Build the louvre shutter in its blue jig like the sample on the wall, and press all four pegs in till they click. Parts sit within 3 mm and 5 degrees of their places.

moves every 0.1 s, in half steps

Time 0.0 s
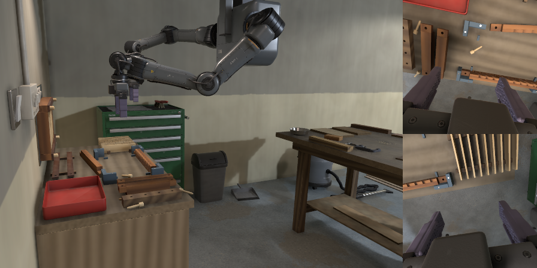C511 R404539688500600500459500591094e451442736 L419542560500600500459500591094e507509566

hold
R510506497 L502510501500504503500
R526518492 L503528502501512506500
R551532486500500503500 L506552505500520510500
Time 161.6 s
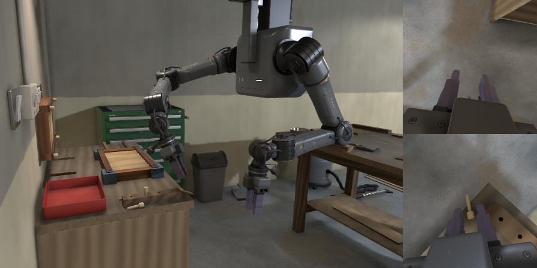C511 R485595525543590490477500403024e463506601 L549617498492599492461504592034e634553540

hold
R495518506500498500500
R491538508500496500500
R497552508500496500500
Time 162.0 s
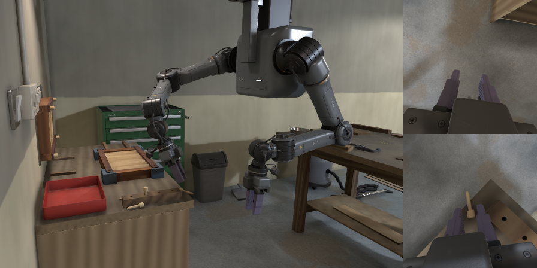C511 R484601526543590491479500402024e463508600 L548617498492599492461504592034e634553540

R501558506
R504546501
R504530501
R501514498
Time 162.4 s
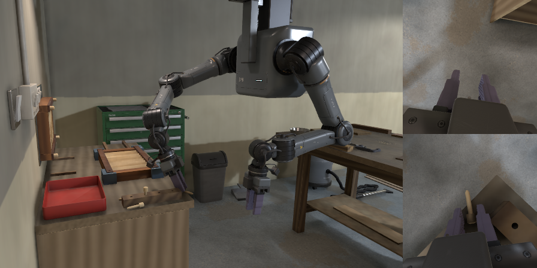C511 R485610527543590491480500402024e466513598 L549617498492599492461504592034e634553540

hold
R500500500
R500500500500500500476
hold
hold
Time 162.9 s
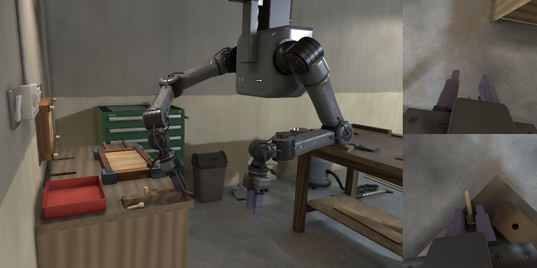C511 R485610527543590491480500402022e467513598 L549617498492599492461504592034e634553540

hold
hold
hold
R500496500
R500476500
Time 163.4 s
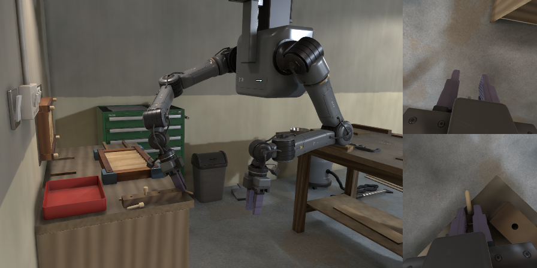C511 R485609527543590491480500402014e467513598 L549617498492599492461504592034e634553540

R499452502
R491428511500500503500
R486412525504500505500
R472420549507504513500e465444549
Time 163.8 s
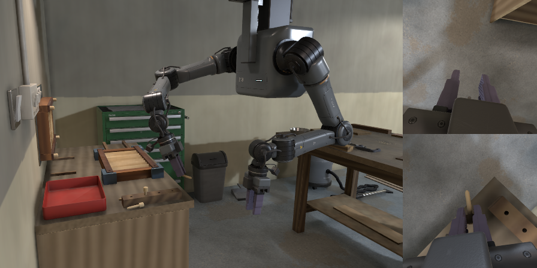C511 R483592531539592492479500402014e461506604 L549617498492599493461504592034e633553540

R460440572509506517500e464432560
R452468589511506521500e471446564
R446488597512506524500e478454564
R446498600512508527500e483448562
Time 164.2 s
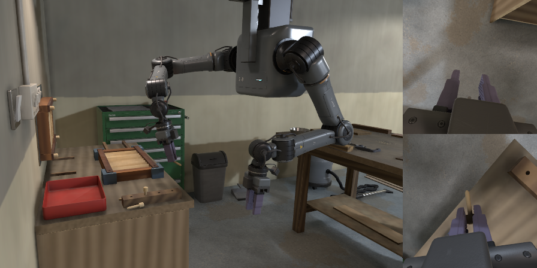C511 R472586551522598498473504404014e454493618 L549617498492599493461504592034e634552540

R446500600512508527500e488458561
R445500599513508525500e492474560 Le499502502
R445500599513508525500e496480558
R443500600512506527500e498482559
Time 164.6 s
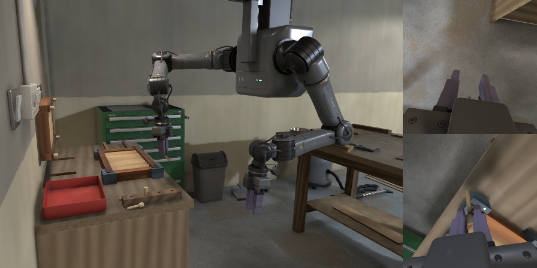C511 R461586570504600505467506406014e452486632 L549617498492599492461504592034e634552540

R445498599511506526500e501478558 Le500502503
R445498601513508525500e503464548
R445496599512508527500e504468544
R445498599512508527500e507482550 Le501502498
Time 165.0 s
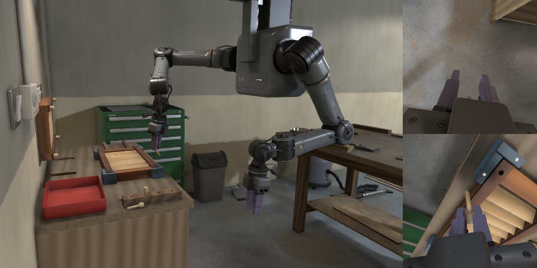C511 R447586595482597515459507409014e453480644 L548617498492599492461504592034e634552540

R448496601512508527500e510488553
R446496603512508527500
R443496600512508527500
R445496599512508527500
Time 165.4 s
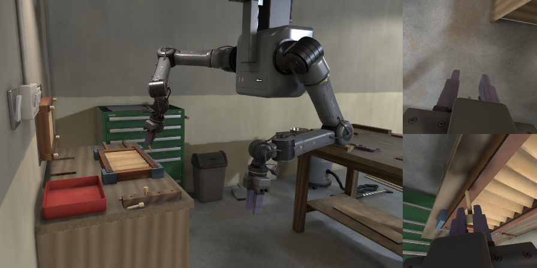C511 R434585618464590526452506412014e456479657 L549617498492599493461504592034e634552540

R447494598512506527500
R448494601513506525500
R448494601512508527500
R447496598512508527500e525520557
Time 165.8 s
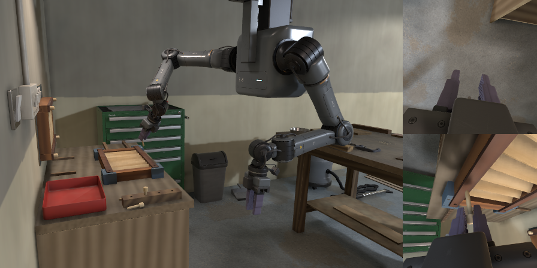C511 R423584641449578536446504416014e460480669 L548617498492599493461504592034e634552540

R449502597511508526500e534534567
R453512587510506523500e537542564
R461520574508504519500e535538552
R474522551506504515500e524530531
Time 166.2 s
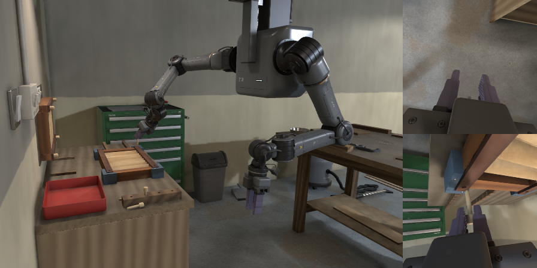C511 R414586657440567543442501418014e468488682 L549617498492599493461504592034e634552540

R485518529503502510500e515520517 Le500500500
R493512510e508508506
Re503502502
hold
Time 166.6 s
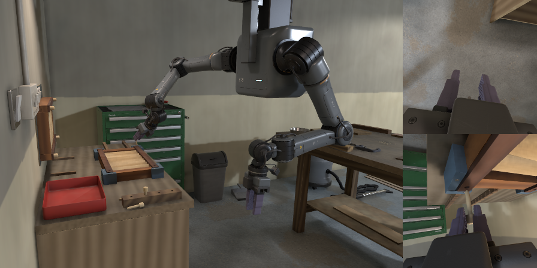C511 R412588661438564545441500419014e470490684 L548617498492599493461504592034e634553540

hold
hold
hold
R501500498503500502500
R501504498505500506500
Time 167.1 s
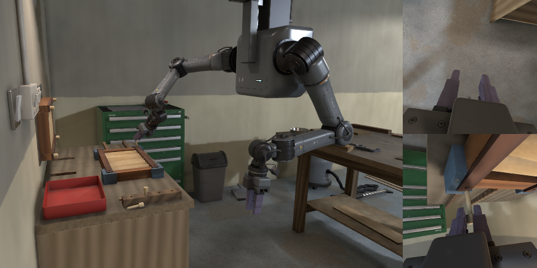C511 R412589661437563546442500419014e470491684 L549617498492599493461504592034e634553540

R501512498
R500518500
R500520500
R500520500
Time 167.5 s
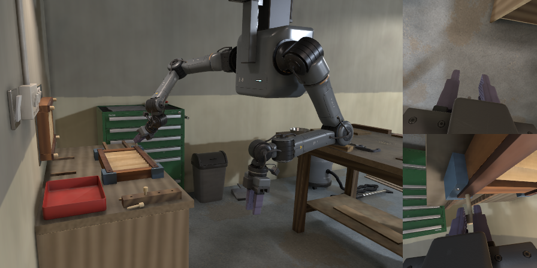C511 R412592661436561546441500419014e468493681 L549617498492599492461504592034e634553540

R500520500
R502518501
hold
hold
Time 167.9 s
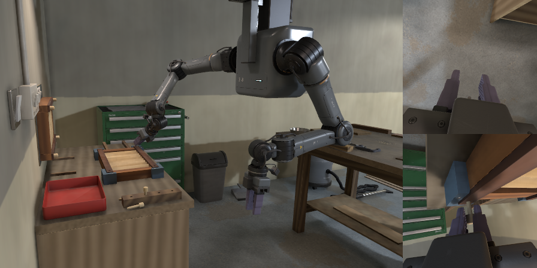C511 R412595661436561546441500419014e468494680 L548617498492599492461504592034e634553540

hold
R500502500501502498510
hold
hold
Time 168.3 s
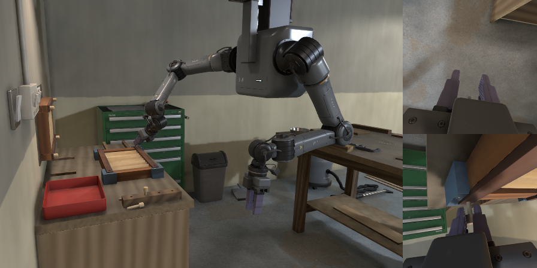C511 R412595661437561547441501419020e467494679 L548617498492599492461504592034e634553540

hold
hold
hold
R499492502502500504500
R498480503505500509500
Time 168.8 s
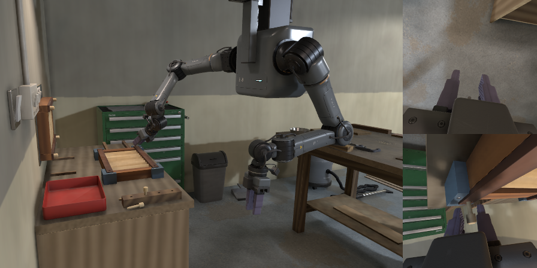C511 R412595661436560548441500419024e467495679 L549617498492599492461504592034e634553540

R494468505512500514500
R491458505516500522500
R492464504517500523500
R496484499515500519500e499554479
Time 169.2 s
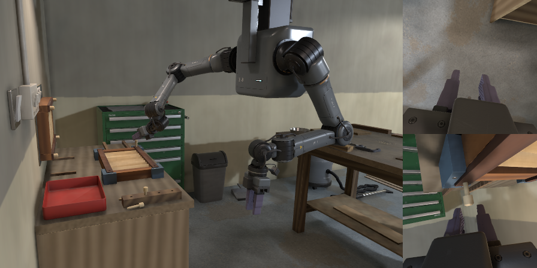C511 R410587662428545553441501419024e466499677 L548617498492599492461504592034e634553540

R499500494511498516500e523564503
R501504498509500514475e536566522
R502500507509502512500
R501498506507500508500
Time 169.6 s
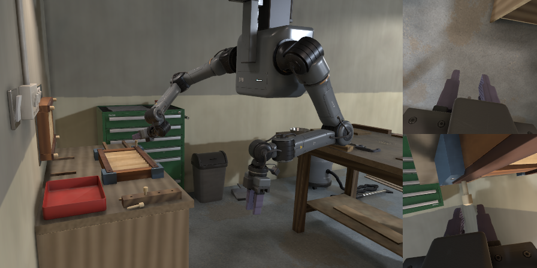C511 R410587662424533556441500420024e472512679 L549617498492599493461504592034e634552540

hold
R498504499500500500500
R503512500
R503518500
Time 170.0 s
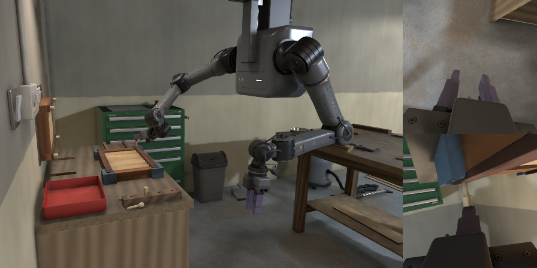C511 R410588662424532556441501419000e472513678 L548617498492599492461504592034e634552540

R503522500500500497500e490492493
R506526499
R507528500
R507528498
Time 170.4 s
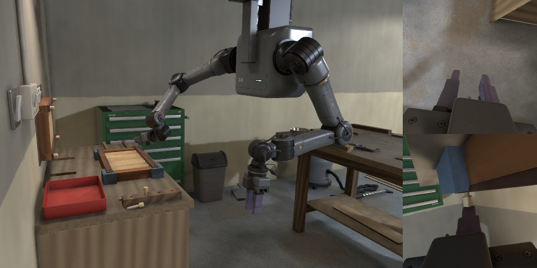C511 R410592663424531556441501419000e470512676 L548617499492599493461504592034e634553540

R507526498498500496500e492492494
R508520499496500495500e497492500
Re497496498
hold
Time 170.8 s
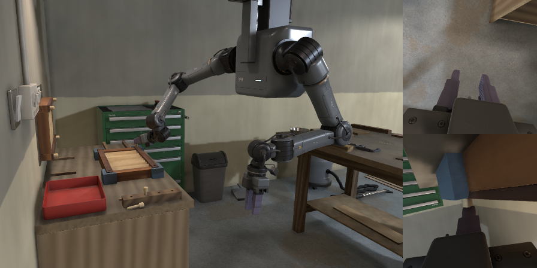C511 R409593663423531556441501419000e469511675 L548617499492599493461503592034e634553540

hold
hold
R510502497498500496500
R508482493500498497500e516492525
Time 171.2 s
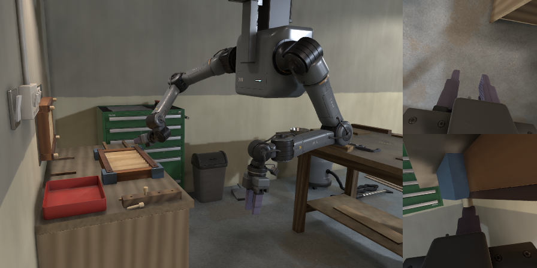C511 R410593663423531556441501419000e470512676 L548617499492599493461504592034e634553540

R504462475502492494500e517484533
R500454460506484489528e511480526
R505470444509476485500e495478506
R510490432512472481500e483476487
